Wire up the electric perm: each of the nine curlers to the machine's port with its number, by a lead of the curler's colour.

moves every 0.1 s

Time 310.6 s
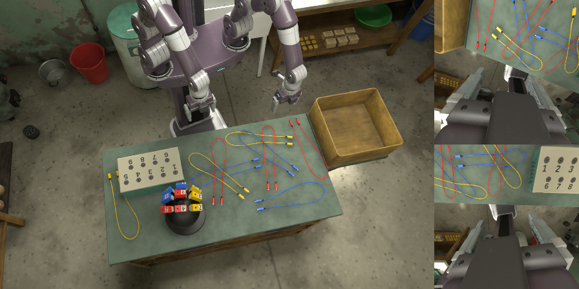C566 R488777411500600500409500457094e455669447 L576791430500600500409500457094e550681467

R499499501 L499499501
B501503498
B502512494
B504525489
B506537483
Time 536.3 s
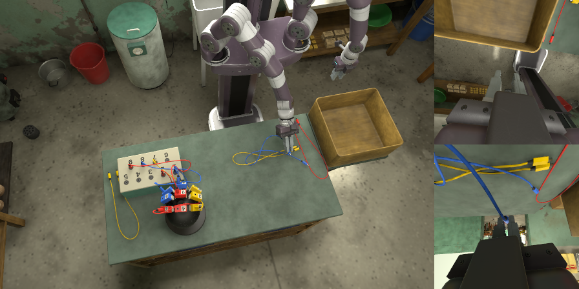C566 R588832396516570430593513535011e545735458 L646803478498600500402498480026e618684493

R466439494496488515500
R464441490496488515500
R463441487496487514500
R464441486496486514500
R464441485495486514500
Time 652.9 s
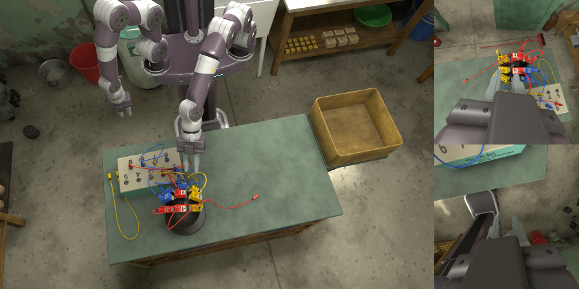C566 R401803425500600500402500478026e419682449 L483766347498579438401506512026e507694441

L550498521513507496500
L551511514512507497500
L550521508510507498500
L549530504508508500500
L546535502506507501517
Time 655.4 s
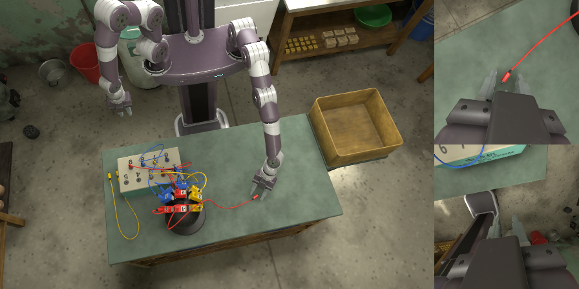C566 R401803425500600500402500478026e419682449 L550854346475585454411499546042e551758422

L498502499
L498503499
L498503498
L497503498499500500500
L497503499
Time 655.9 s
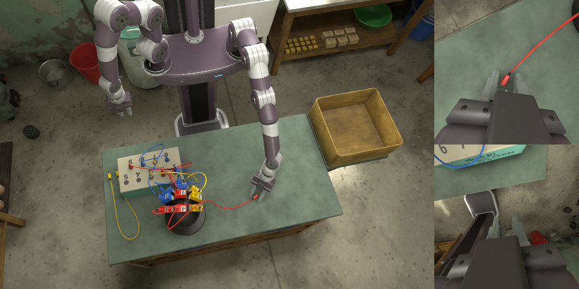C566 R401803425500600500402500478026e419682449 L549856344475585453412499547035e550760422

L498503499
L498504498499500499500
L499504499
L500503500
L500503501
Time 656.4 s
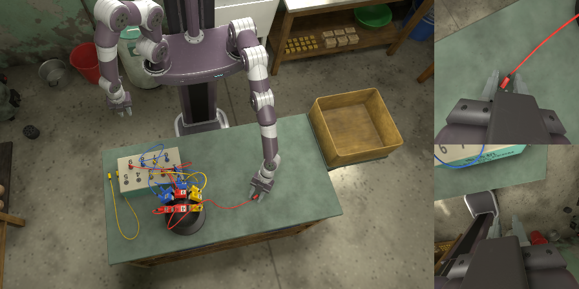C566 R401803425500600500402500478026e419682449 L548858343476585453412501547035e549764422

L500503501
L500504502
L500504501
L500503501
L500503501
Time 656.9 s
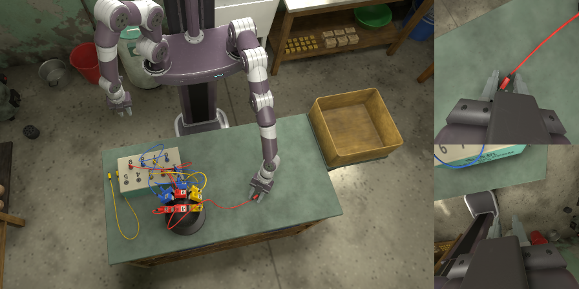C566 R401803425500600500402500478026e419682449 L548861344476585453412501547035e549766422

L501504501
L500499501
hold
hold
hold
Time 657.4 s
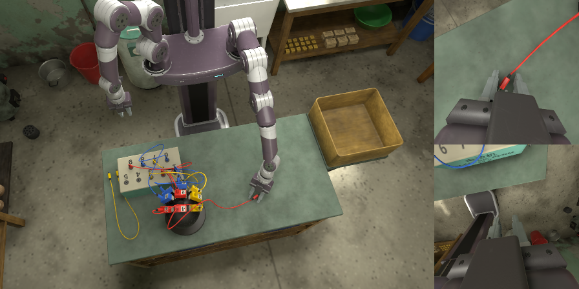C566 R401803425500600500402500478026e419682449 L548861344476585453412500547035e549766422

hold
hold
L501499501500500500465
hold
hold
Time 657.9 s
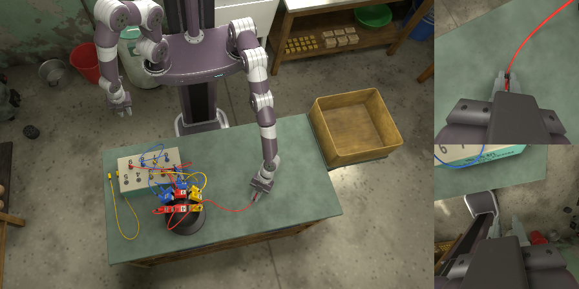C566 R401803425500600500402500478026e419682449 L548861344476585453412500547012e549766422

hold
hold
hold
hold
hold
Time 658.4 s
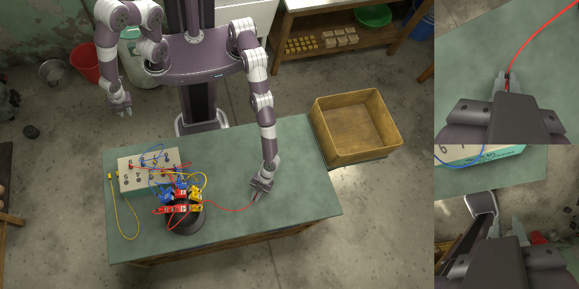C566 R401803425500600500402500478026e419682449 L548861344476585453412500547011e549766422

hold
hold
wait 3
L500490503
L500479507
L497471515501504500500
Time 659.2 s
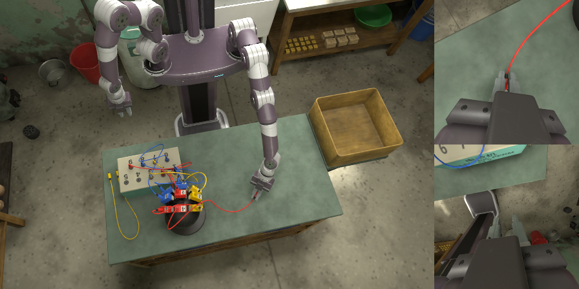C566 R401803425500600500402500478026e419682449 L548855345476585453412501547011e549761422

L493469527502510499500
L487472542503516499500
L481480553503520499500
L478490559503521500500
L477498561502522500500
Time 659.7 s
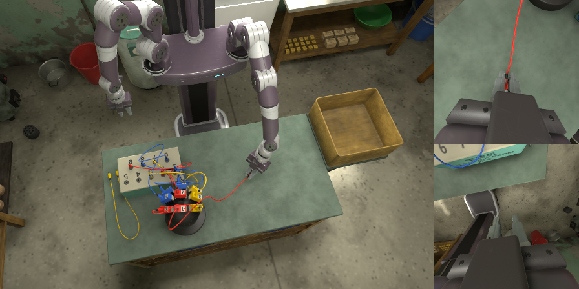C566 R401803425500600500402500478026e419682449 L540845370465587465431501572011e548741430

L476505562501522501500
L477509560500521502500
L480513552499518503500
L483516544499516503500
L488518530499512502500
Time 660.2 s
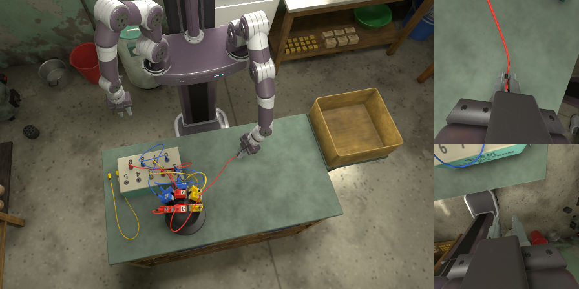C566 R401803425500600500402500478026e419682449 L529852397452585478458500591011e547741440

L493518518499507501500
L497512508
hold
hold
hold
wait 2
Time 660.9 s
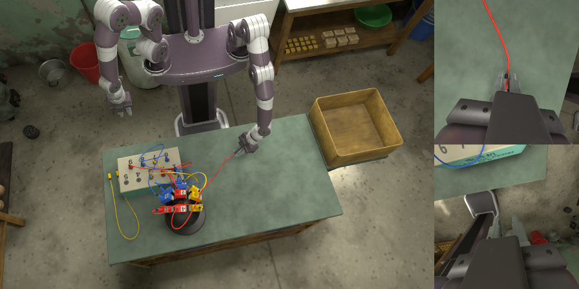C566 R401803425500600500402500478026e419682449 L528856400451585479462500592011e547745441

L501500501
L501502501
L500504501
L500504501
L500503501
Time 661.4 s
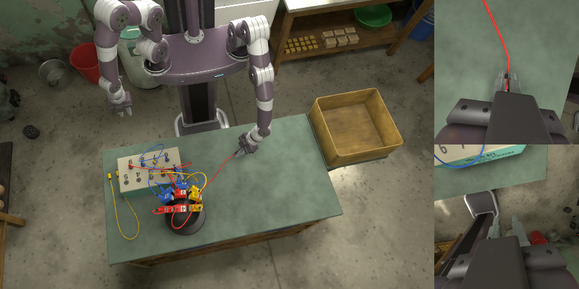C566 R401803425500600500402500478026e419682449 L528858400451585479462500592011e547746441

L501503501
L501504501500501500500
L500504501
L500504501
L500504502
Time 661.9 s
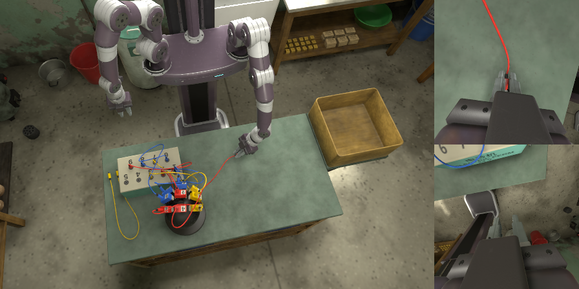C566 R401803425500600500402500478026e419682449 L528861400451585480463500593011e547749440

L501503501
L500499501
hold
hold
hold
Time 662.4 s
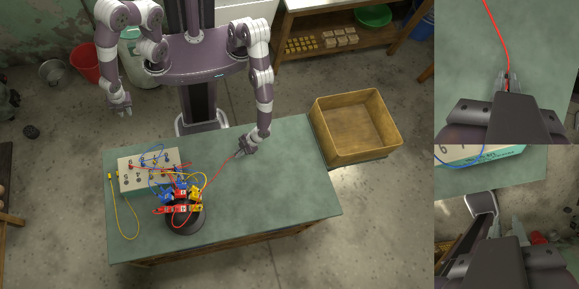C566 R401803425500600500402500478026e419682449 L528861400451585480463500593011e547749441

hold
hold
L500499501500500500515
hold
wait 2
L501499501
